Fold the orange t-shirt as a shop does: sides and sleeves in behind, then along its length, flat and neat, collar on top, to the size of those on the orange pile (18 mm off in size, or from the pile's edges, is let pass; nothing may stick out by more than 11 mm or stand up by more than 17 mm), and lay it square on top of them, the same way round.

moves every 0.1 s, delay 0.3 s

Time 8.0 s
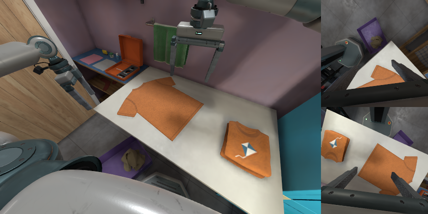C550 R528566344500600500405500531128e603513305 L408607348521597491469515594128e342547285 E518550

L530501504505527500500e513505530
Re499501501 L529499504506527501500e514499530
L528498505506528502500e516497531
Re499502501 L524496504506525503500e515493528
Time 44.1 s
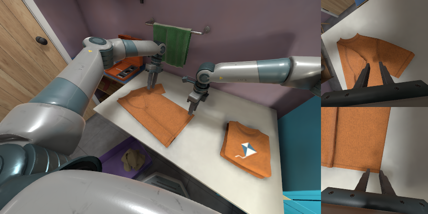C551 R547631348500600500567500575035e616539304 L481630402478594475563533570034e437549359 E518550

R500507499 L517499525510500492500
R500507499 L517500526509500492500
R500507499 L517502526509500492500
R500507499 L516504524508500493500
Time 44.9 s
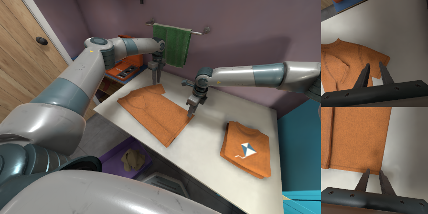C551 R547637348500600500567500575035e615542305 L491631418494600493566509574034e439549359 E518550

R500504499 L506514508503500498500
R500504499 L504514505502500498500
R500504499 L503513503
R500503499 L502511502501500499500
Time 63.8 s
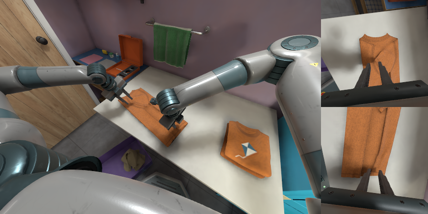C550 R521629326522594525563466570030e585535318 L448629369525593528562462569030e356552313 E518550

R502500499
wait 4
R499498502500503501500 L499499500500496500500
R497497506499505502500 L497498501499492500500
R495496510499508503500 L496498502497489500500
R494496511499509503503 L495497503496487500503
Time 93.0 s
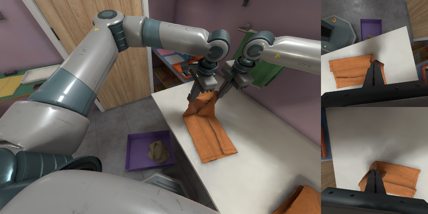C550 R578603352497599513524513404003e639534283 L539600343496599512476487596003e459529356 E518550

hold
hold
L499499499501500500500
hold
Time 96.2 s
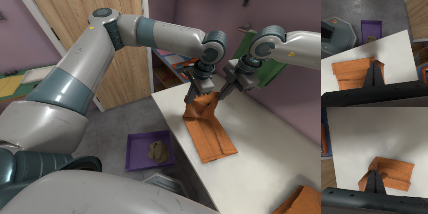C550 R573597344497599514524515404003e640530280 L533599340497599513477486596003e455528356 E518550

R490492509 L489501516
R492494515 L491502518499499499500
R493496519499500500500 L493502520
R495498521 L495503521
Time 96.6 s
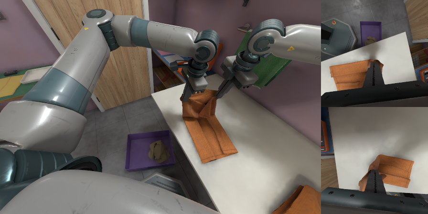C550 R569593344497599514524514404003e638528282 L529600344497599513477486596003e450529357 E518550

R496500522499500499500 L497502522499500500500
R497501522499500499500 L498503521499500500500
R498501522499500499500 L498502520e495504501
R498501520 L498502517499500499500e495504501
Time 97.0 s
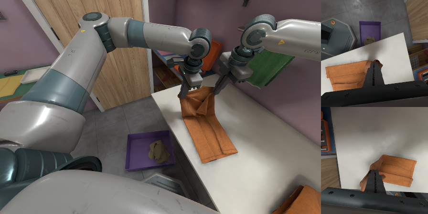C550 R567592350497599512524513404003e634527286 L527601350497599512476488596003e446531357 E518550

R498501517499500500500 L499502515e496504501
R499500511 L499501509e499502500
L500500505e501501500
L500499501e501501500
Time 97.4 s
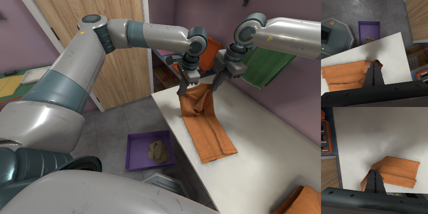C551 R567593357498599511524511404003e630528290 L527602356497599510476489596003e444532357 E518550

hold
R499499499
hold
hold
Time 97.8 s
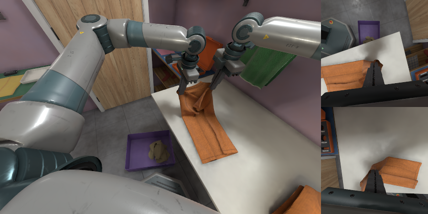C551 R567593359497599510524511403003e629528292 L527602358498599510476490596003e444532357 E518550

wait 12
R499500503500501500500 L500500503
R500502508 L501502506500501500500
R500504513 L501503510499501500500
R500506516499500499500 L501505513
R501507518 L500506515499500500500
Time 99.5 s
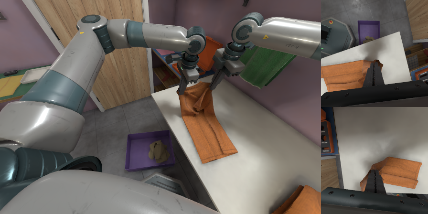C550 R567593360497599510523511403003e628528292 L527602359498599510476490596003e444532358 E518550

R501508520499500499500 L500507517
R501510522 L500508518
R501513524 L501510520499500500500
R501515525499500500500 L501512520
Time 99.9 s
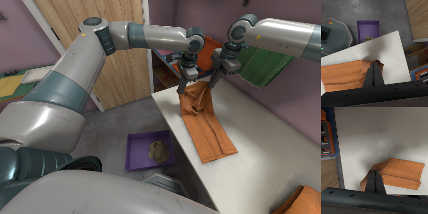C551 R567595365498600509523509403003e626529295 L528604363498600509477491597003e444534358 E518550

R501517526 L501514522499500499500
R501520527499500499500 L500516522499500499500
R501522526499500499500 L500517522
R501524526499500499500 L500519521499500499500
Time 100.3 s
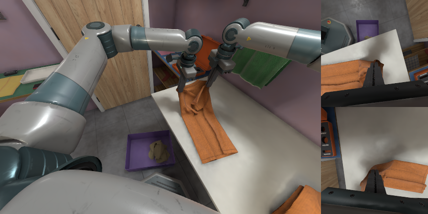C550 R567600373498600508523508403003e621532299 L528607369498600507477492597003e445537358 E518550

R501526525 L501521520499500499500
R501528524499500499500 L501522519
R501529522499500499500 L500524518499500500500e508516501
R501530520 L500524517499500500500e509516501
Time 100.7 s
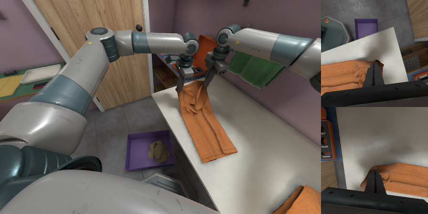C551 R568607381499600506523506403003e615537304 L528613376499600506477494597003e445541359 E518550

R501530518499500500500 L500525515498500500500e507515500
R501531516499500500500 L500525513
R500531514499500500500 L500525511499500499500
R500530512499500499500 L500524510499500499500
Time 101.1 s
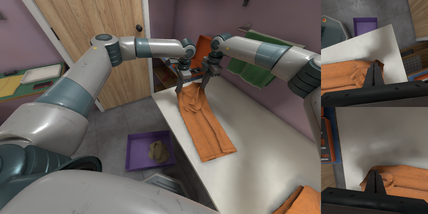C551 R568617388499600504523504403003e609543309 L528621382499600504477496597003e447546359 E518550

R499528510 L500523508
R500527507499500499500 L500522506499500500500
R500525505 L500521504499500500500
R500523504 L500518503
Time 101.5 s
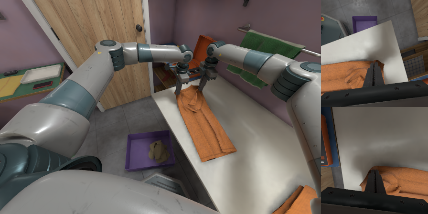C551 R568627393499600502523502403003e602549312 L528629386499600502477498597003e448551359 E518550

R500521503 L499516503499499499500
R499517502500500499500 L499514502
R500515500 L499512501
R500509499499501500500 L499508500500500500500
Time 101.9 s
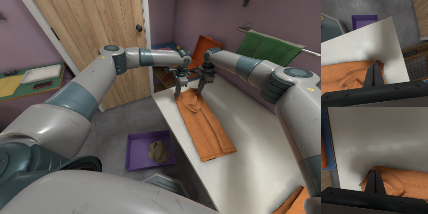C551 R568635395500600501523501403003e598555314 L529636388499600501477499597003e449555359 E518550

hold
hold
R500499499500500500500
L500499499
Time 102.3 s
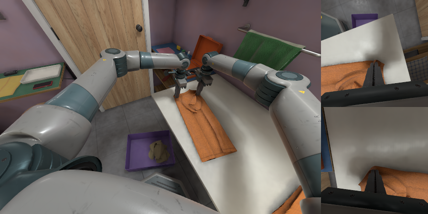C551 R568640396500600501523501403003e596558315 L528640389500600500476500597003e449558359 E518550

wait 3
R500499498
hold
hold
R500499499500500500507 L500499500500500500510
R500499501500500500514 L499499502500500500514
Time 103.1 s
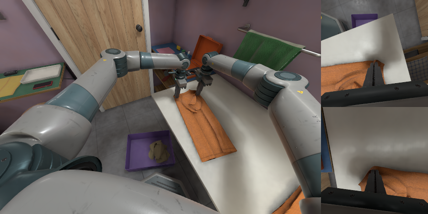C551 R568640396500600500523500403003e595558315 L528640389500600500477500597003e450559359 E518550

R499499503 L499499503
R498499504500500500508 L498499504500500500508
R498499504 L498499505
R499499504500500500508 L498499505500500500508
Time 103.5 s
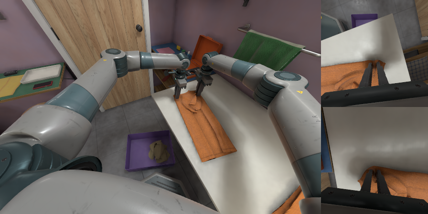C551 R568640396500600500523500403017e595558315 L528640389500600500477500597017e450559359 E518550

R499499504 L499499505
R499499504500500500507 L499499505500500500507
R498499504 L499499505
R499499504500500500506 L498499505500500500506
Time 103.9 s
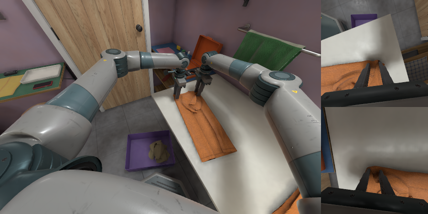C551 R568640398500600500523500403033e592559316 L528640391500600500477500597033e450559359 E518550

R498499504 L499498504
R498498503 L499498504
R499495502 L499495502
R500491499 L500492500
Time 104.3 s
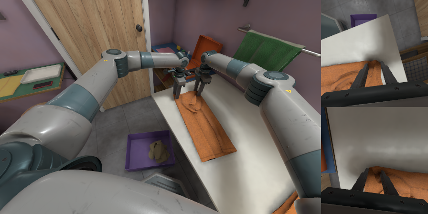C551 R568640400500600500523500403046e588559317 L527640393500600500477500597046e450559358 E518550

R501487496 L500487498e501492500
R501484492 L501484496
R503482488 L501482493
R504480484 L502480491
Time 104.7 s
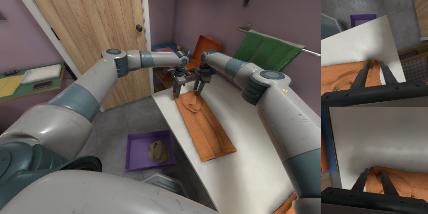C551 R567639401500600500523500403046e586559318 L527639394500600500477500597046e450559358 E518550

R505479479 L502480488
R506479475500500500500 L503479486
R507480471 L504480484
R507481470 L504481483
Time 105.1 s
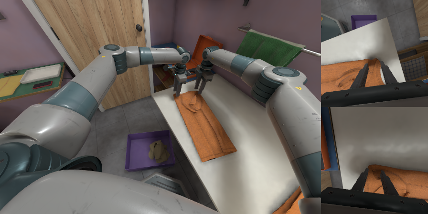C551 R568633398500600500523500403046e592555316 L528633392500600500476500597046e450555359 E518550

R507484470e529487486 L503483483
R506486474 L503487484
R504490481 L502491489
L501495493
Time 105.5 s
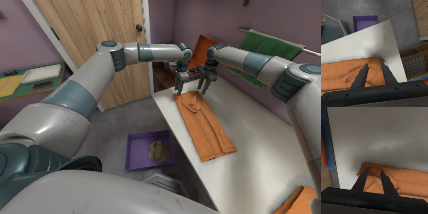C551 R570627390500600501523500403046e603551312 L529627387500600500476500597046e449551359 E518550

hold
hold
hold
R497499496501496501500 L501498492
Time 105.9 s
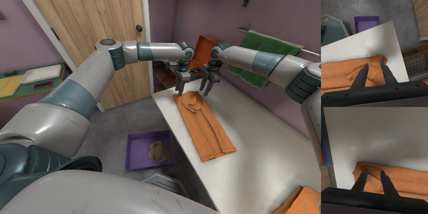C551 R571625384500600500523500403046e610548308 L529625384500600500476500597046e448550359 E518550

R494499493502492502500 L502498485
R492500489503489503500 L503497477
R491501487503487504500 L504497473
R491501487503486504500 L504497469e502498500
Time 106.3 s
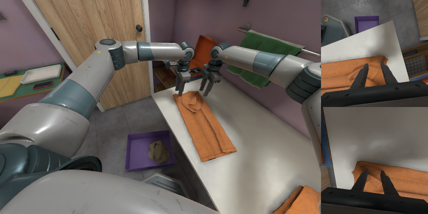C551 R571625384500600500525501403046e611547308 L530625383500600500477500597046e448550359 E518550

R489502487504485504500 L505497466e503498500
R489503487504484504500 L505497463e504497500
R489504487505484504500 L506496460e504497499
R489505488505484504500e511508493 L506496458
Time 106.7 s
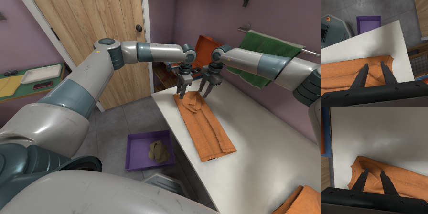C551 R568625380496600503538505408046e615548306 L531624375500600500477500597046e448549359 E518550

R490506489505484504500 L507497456500500500497
R490506491505484504500 L507496454
R491508491505484504500 L507496453
R491510493506484503500 L507496452
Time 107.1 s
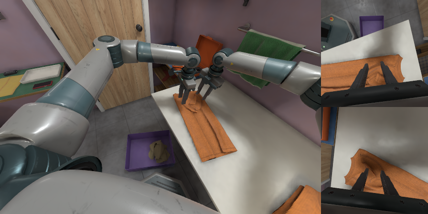C551 R565626377491599508553511416046e620549303 L533623363500600500476500597046e448547359 E518550

R492511495506485503500 L507495452
R493512496506486503500 L507496451
R494512497505487503500 L507496452
R494511498505488502500 L507496452
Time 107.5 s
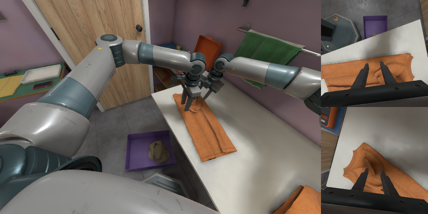C551 R562630375485598511566518427046e623552300 L535623349500600501476499597043e451546359 E518550

R494510499504490502500 L506496453
R493507501503493501500 L506497455
R491504503502496501500 L506497457
R489501505 L505497460
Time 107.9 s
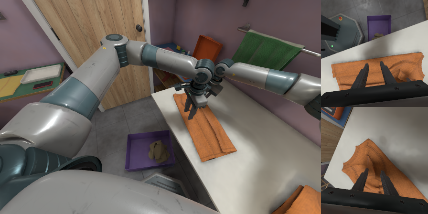C550 R560634374481597514575524439046e625556298 L538621334500600501476499597043e456546358 E518550

R487500506 L505497462499500500497e520497496
R486500506 L504497465
R484500506 L504497467
R484500506 L504497471
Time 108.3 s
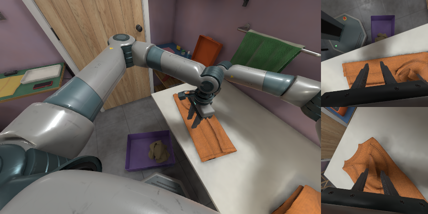C550 R558635375479597515578526443046e625558298 L539621321500600501476499597042e463545357 E518550

R484500507 L503497475
R483500508 L502498483
R483501508
R482501508
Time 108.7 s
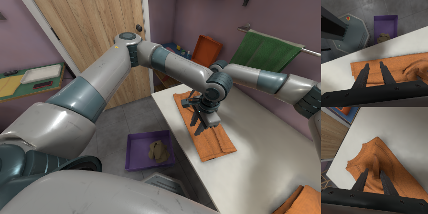C550 R553635377479597515578526443046e621558301 L541620311500600500476500597040e469544356 E518550

R482501507
R482501507
R481500507
R482500508
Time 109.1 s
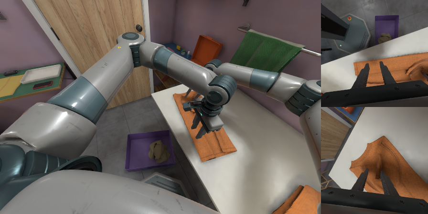C550 R548636380479597515578526443046e617559304 L542620308500600500476500597040e472544355 E518550

R481499508
R482497508
R482496508
R483493507
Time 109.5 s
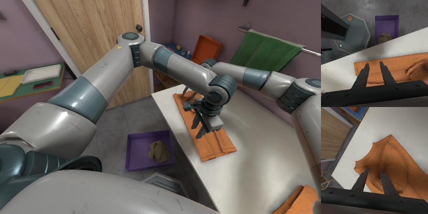C550 R543636383479597515578526443046e612559307 L542620308500600500476500597040e472544355 E518550

R484492506
R487489505500501499500
R491487503499502499500
R495485501498503499500
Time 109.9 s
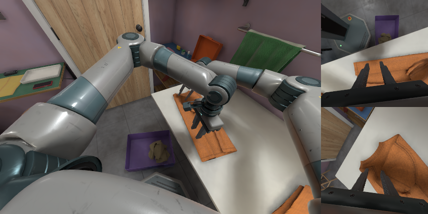C550 R537635385479597515578526443046e607559310 L542620308500600500476500597040e472544355 E518550

R498484500498504498500
R501484499497505498500
R502484498497505498500
hold
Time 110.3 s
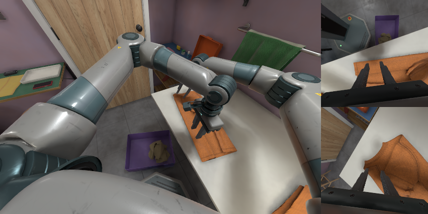C550 R535632386480597514577524441046e603557312 L542620308500600500476500597040e472544355 E518550

R500493498
hold
hold
hold
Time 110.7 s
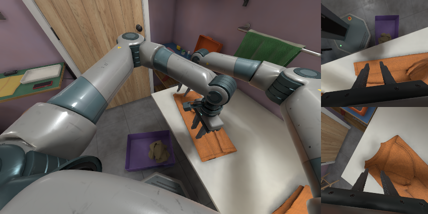C550 R535628386483598512574521437046e602554313 L542620308500600500476500597040e472544355 E518550

R500499499
B501500496
B503499483
B507497465
B510496449
